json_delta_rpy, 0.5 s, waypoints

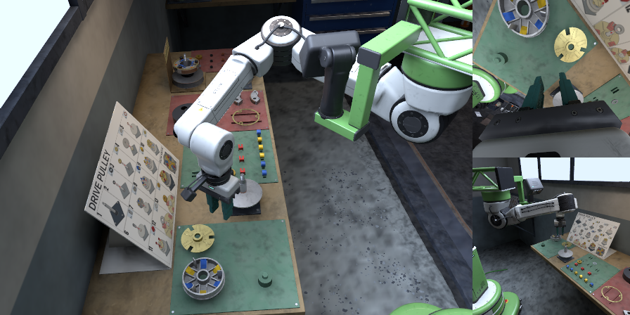R 613 365 142, 0 0 -100, 98 20 0, 33. Base. Camera 109 757 914, 54 -49 -68, -70 -72 -4

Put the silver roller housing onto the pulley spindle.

{"arm": {"position": {"x": -54.1, "y": 114.3, "z": -32.6}, "rotation": {"roll": 0.4, "pitch": -0.1, "yaw": 6.4}, "grip": 0.46}, "base": {"forward": 0.3, "left": -0.2, "turn_left": 0.0}}
